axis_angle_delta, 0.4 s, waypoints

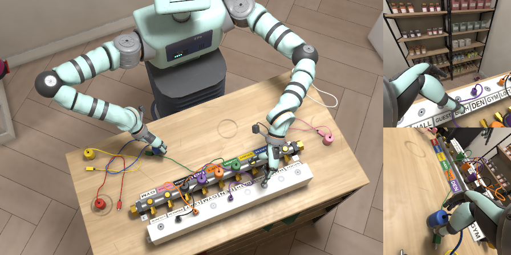R 368 -252 51, 0 0 -100, 83 56 0, 48, tips 12 7 105, 20 66 105, 5 68 105. L 652 24 229, 4 -64 -77, -100 -6 0, 52, tips 12 5 105, 13 -83 105, 6 -37 62. Base. Camera 970 -275 1572, -38 11 -92, 37 93 -4

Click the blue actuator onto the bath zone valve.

right position: 0.0 0.0 -1.7; rotation: 0.21 -0.39 -0.89 0.8; gripper: 3.6; thumb: 0.0 0.5 0.0; index: 0.0 -0.8 0.0; middle: 0.0 -0.8 0.0
left position: 0.0 0.0 0.0; rotation: 0.79 0.17 -0.59 0.5; gripper: 5.2; thumb: 0.0 0.1 -0.1; index: 0.0 -0.1 0.0; middle: 0.0 0.0 0.0
base: 0.1 0.1 0.0
